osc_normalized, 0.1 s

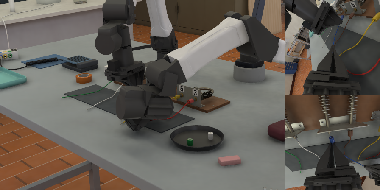R 352 -155 846, -5 10 -99, 2 100 10, 4. L 453 -59 875, -32 -89 -32, -37 43 -82, 1. Camera 1302 758 1293, -68 -65 -33, -68 73 -4

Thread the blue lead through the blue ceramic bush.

[0.004, -0.010, 0.000, 0.001, 0.002, 0.037, 0.89, 0.002, -0.003, 0.004, -0.003, -0.005, 0.004, 1.00]
